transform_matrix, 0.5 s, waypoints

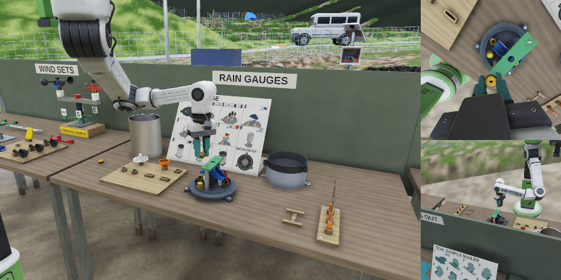R 591 -217 166, 0 0 -100, 74 -67 0, 24. Base. Camera -285 -599 548, 88 35 -33, 37 -93 0
matrix: 0.674 0.739 -0.003 0.591 0.739 -0.674 0.003 -0.217 0.000 -0.005 -1.000 0.166; gripper: 0.024
base: 0.000 0.000 0.000

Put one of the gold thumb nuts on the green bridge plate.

matrix: 0.653 0.757 -0.005 0.594 0.757 -0.653 -0.001 -0.234 -0.004 -0.003 -1.000 0.145; gripper: 0.000
